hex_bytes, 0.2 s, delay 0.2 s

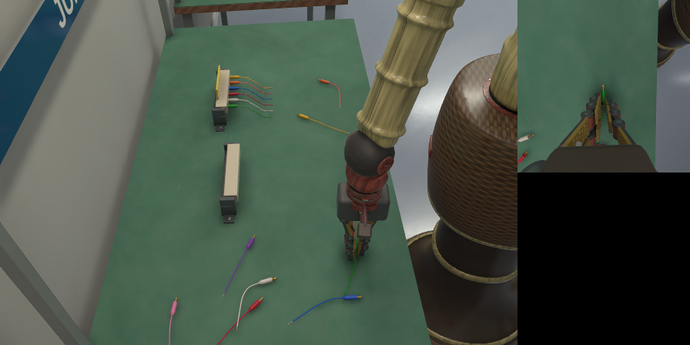R 144 860 582, 0 100 0, 100 0 -7, 8. Base. Camera 879, -5 73 68, 100 7 0

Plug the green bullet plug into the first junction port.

8BB8257D3800800800FF2800800800
